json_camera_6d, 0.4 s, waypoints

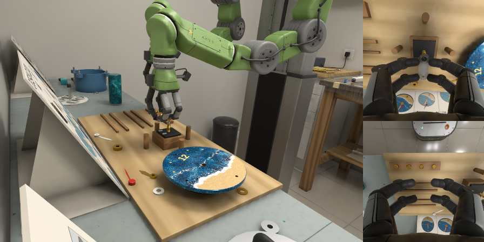R -89 -121 904, -6 94 35, 56 32 -76, 27, tips 18 -22 131, 18 21 131, -18 21 131, -18 -21 131. L -55 -5 716, -5 94 35, 56 31 -77, 15, tips 18 16 130, 18 -15 130, -18 -15 130, -18 15 130. Base. Camera 340, 6 -94 -35
{"right": {"position": [-0.089, -0.121, 0.904], "rotation": [0.826, -0.151, 0.543, 0.561, 0.317, -0.765], "gripper": 0.027, "thumb": [0.018, -0.022, 0.131], "index": [0.018, 0.021, 0.131], "middle": [-0.018, 0.021, 0.131], "ring": [-0.018, -0.021, 0.131]}, "left": {"position": [-0.055, -0.005, 0.716], "rotation": [0.828, -0.157, 0.538, 0.558, 0.311, -0.769], "gripper": 0.015, "thumb": [0.018, 0.016, 0.130], "index": [0.018, -0.015, 0.130], "middle": [-0.018, -0.015, 0.130], "ring": [-0.018, 0.015, 0.130]}, "base": [0.000, 0.000, 0.000]}

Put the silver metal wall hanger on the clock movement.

{"right": {"position": [-0.089, -0.121, 0.904], "rotation": [0.826, -0.152, 0.543, 0.561, 0.316, -0.765], "gripper": 0.027, "thumb": [0.018, -0.022, 0.131], "index": [0.018, 0.021, 0.131], "middle": [-0.018, 0.021, 0.131], "ring": [-0.018, -0.021, 0.131]}, "left": {"position": [-0.056, 0.009, 0.720], "rotation": [0.828, -0.157, 0.538, 0.559, 0.311, -0.769], "gripper": 0.000, "thumb": [0.018, 0.013, 0.128], "index": [0.018, -0.011, 0.128], "middle": [-0.018, -0.010, 0.128], "ring": [-0.018, 0.010, 0.128]}, "base": [0.000, 0.000, 0.000]}
